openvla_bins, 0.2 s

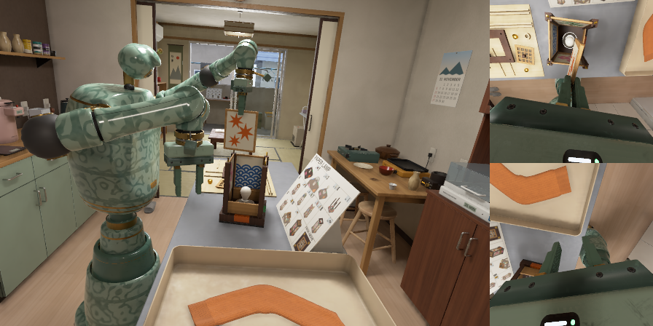R -142 68 701, -8 95 30, -90 7 -43, 40. L -13 -194 1052, -8 95 29, -23 26 -94, 5. Base. Camera 1405, 7 -95 -30

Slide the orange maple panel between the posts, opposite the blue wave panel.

128 128 128 128 128 128 93 128 128 128 128 128 128 0 140 91 137
